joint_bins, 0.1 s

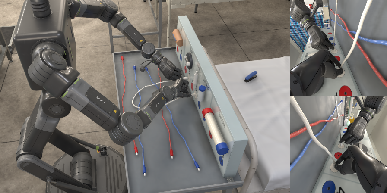R joints 49 26 -80 80 7 -15 -14, 571 -2 62, 83 4 -56, 0 100 6, 0, tips 15 40 124, 17 51 126, 6 44 68, -10 41 60, -21 40 55. L joints 55 42 -92 85 -47 -5 48, 561 128 52, 83 -3 -56, 1 100 -5, 0, tips 15 -36 125, 17 -54 126, 6 -44 73, -10 -40 65, -21 -39 59. Torso joints 379. Base. Camera 221 -1033 1064, 9 72 -69, 99 -14 -1

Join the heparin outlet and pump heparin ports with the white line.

128 128 128 128 128 128 128 0 128 128 128 128 128 128 128 128 128 128 128 128 128 128 128 128 128 129 127 128 129 128 0 128 128 128 128 129 128 128 128 127 128 128 128 129 128 127 128 128 128 128
